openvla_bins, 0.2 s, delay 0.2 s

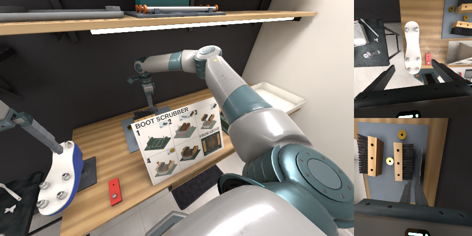R -177 -86 792, 0 73 69, -38 -63 67, 12. L -400 116 312, 0 72 69, 82 -39 41, 128. Base. Camera 591, 0 -72 -69

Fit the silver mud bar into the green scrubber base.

127 128 128 128 128 128 24 128 128 128 128 128 128 255 128 128 128
